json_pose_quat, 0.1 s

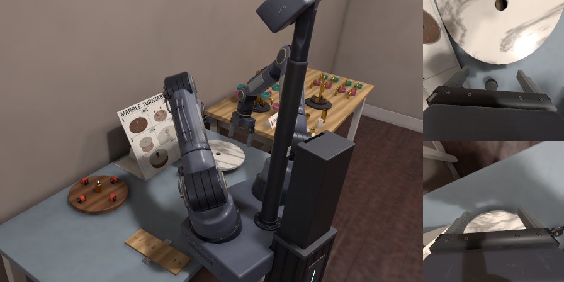R 466 -389 73, 0 7 -100, -100 4 0, 110. L 475 -124 72, 0 -7 -100, -100 4 0, 110. Base. Camera -565 805 963, 62 -61 -50, -67 -74 7
{"right": {"position": [0.466, -0.389, 0.073], "rotation": [0.025, -0.693, 0.720, 0.026], "gripper": 0.110}, "left": {"position": [0.475, -0.124, 0.072], "rotation": [0.024, 0.693, -0.720, 0.024], "gripper": 0.110}, "base": [0.000, 0.000, 0.000]}

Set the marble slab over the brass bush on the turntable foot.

{"right": {"position": [0.465, -0.388, 0.060]}, "left": {"position": [0.475, -0.126, 0.060]}}
